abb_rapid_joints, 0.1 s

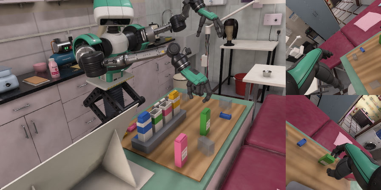R joints 100 37 -85 78 65 -68 44, 678 -169 166, 0 1 -100, 100 1 0, 44, tips 15 18 124, 24 77 125, 6 76 125, -10 40 66, -21 39 60. L joints 116 42 -73 89 75 -93 45, 584 168 364, 1 -1 -100, -100 0 -1, 96, tips 15 12 123, 21 -106 124, 4 -106 125, -13 -107 122, -28 -104 102. Torso joints 210. Base. Camera 997 -918 546, -58 71 -40, 79 60 -9
T_ROB_R: MoveAbsJ [100.0,37.5,-84.6,78.1,64.7,-67.7,44.0], vmax, fine, tool0;
T_ROB_R: g_MoveTo 43.9;
T_ROB_R: Set_thumb [14.9,17.6,123.9];
T_ROB_R: Set_index [24.2,76.9,125.0];
T_ROB_R: Set_middle [6.2,76.1,124.8];
T_ROB_R: Set_ring [-9.9,40.2,66.0];
T_ROB_R: Set_little [-21.0,39.5,59.5];
T_ROB_L: MoveAbsJ [115.8,41.9,-72.6,89.5,74.6,-92.5,45.0], vmax, fine, tool0;
T_ROB_L: g_MoveTo 96.0;
T_ROB_L: Set_thumb [15.1,12.0,123.1];
T_ROB_L: Set_index [21.1,-105.7,124.2];
T_ROB_L: Set_middle [4.0,-106.3,125.3];
T_ROB_L: Set_ring [-12.5,-106.9,121.6];
T_ROB_L: Set_little [-28.1,-104.4,102.2];
Set_torso [209.7];
Set_base [0.0,0.0,0.0];

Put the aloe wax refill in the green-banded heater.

T_ROB_R: MoveAbsJ [98.6,33.5,-84.4,69.3,64.5,-64.1,39.2], vmax, fine, tool0;
T_ROB_R: g_MoveTo 43.6;
T_ROB_R: Set_ring [-10.0,40.1,65.5];
T_ROB_R: Set_little [-21.5,39.4,58.9];
T_ROB_L: MoveAbsJ [115.9,41.9,-72.6,89.5,74.7,-92.6,45.1], vmax, fine, tool0;
